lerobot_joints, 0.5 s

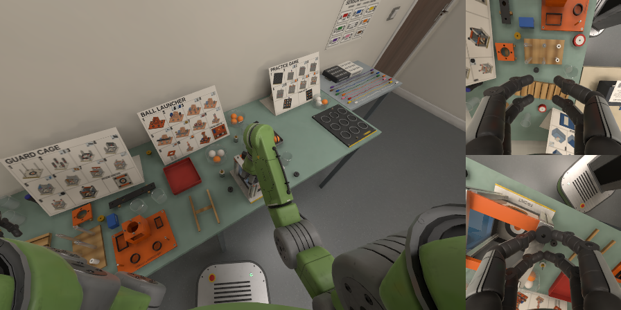R joints -13 -16 61 68 117 151 -11, 464 -106 172, 0 0 -100, -79 62 0, 20, tips 19 -17 146, 18 19 147, -18 6 143, -18 -6 143. L joints 70 -5 86 36 71 -161 28, 232 617 284, 0 -1 -100, -89 -46 0, 30, tips 18 23 146, 18 -23 147, -18 -23 147, -18 23 146. Torso joints 821. Base. Camera 104 -3 838, 58 -4 -81, -6 -100 0
{"right_j1.pos": -13.3, "right_j2.pos": -15.6, "right_j3.pos": 61.1, "right_j4.pos": 68.4, "right_j5.pos": 117.5, "right_j6.pos": 150.7, "right_j7.pos": -11.0, "right_grip.pos": 16, "right_thumb_x.pos": 18.6, "right_thumb_y.pos": -17.5, "right_thumb_z.pos": 146.3, "right_index_x.pos": 18.4, "right_index_y.pos": 18.9, "right_index_z.pos": 146.7, "right_middle_x.pos": -18.4, "right_middle_y.pos": 6.1, "right_middle_z.pos": 142.6, "right_ring_x.pos": -18.4, "right_ring_y.pos": -6.0, "right_ring_z.pos": 142.7, "left_j1.pos": 70.3, "left_j2.pos": -4.9, "left_j3.pos": 86.3, "left_j4.pos": 35.6, "left_j5.pos": 71.3, "left_j6.pos": -160.5, "left_j7.pos": 28.2, "left_grip.pos": 24, "left_thumb_x.pos": 18.3, "left_thumb_y.pos": 23.2, "left_thumb_z.pos": 146.2, "left_index_x.pos": 18.4, "left_index_y.pos": -23.3, "left_index_z.pos": 146.7, "left_middle_x.pos": -18.4, "left_middle_y.pos": -23.3, "left_middle_z.pos": 146.6, "left_ring_x.pos": -18.4, "left_ring_y.pos": 23.1, "left_ring_z.pos": 146.4, "t1.pos": 821.0, "forward.pos": 0.0, "left.pos": 0.0, "turn_left.pos": 0.0}

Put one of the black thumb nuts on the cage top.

{"right_j1.pos": -10.2, "right_j2.pos": -14.8, "right_j3.pos": 60.3, "right_j4.pos": 68.4, "right_j5.pos": 117.6, "right_j6.pos": 150.5, "right_j7.pos": 51.0, "right_grip.pos": 4, "right_thumb_x.pos": 18.7, "right_thumb_y.pos": -5.2, "right_thumb_z.pos": 141.7, "right_index_x.pos": 18.4, "right_index_y.pos": 0.3, "right_index_z.pos": 139.7, "right_middle_x.pos": -18.4, "right_middle_y.pos": 0.4, "right_middle_z.pos": 140.5, "right_ring_x.pos": -18.4, "right_ring_y.pos": -0.4, "right_ring_z.pos": 140.1, "left_j1.pos": 70.2, "left_j2.pos": -4.9, "left_j3.pos": 86.4, "left_j4.pos": 35.6, "left_j5.pos": 71.3, "left_j6.pos": -160.6, "left_j7.pos": 28.3, "left_grip.pos": 24, "left_thumb_x.pos": 18.3, "left_thumb_y.pos": 23.2, "left_thumb_z.pos": 146.1, "left_index_x.pos": 18.4, "left_index_y.pos": -23.4, "left_index_z.pos": 146.7, "left_middle_x.pos": -18.4, "left_middle_y.pos": -22.7, "left_middle_z.pos": 146.5, "left_ring_x.pos": -18.4, "left_ring_y.pos": 23.2, "left_ring_z.pos": 146.4, "t1.pos": 820.9, "forward.pos": 0.1, "left.pos": -0.1, "turn_left.pos": 0.0}
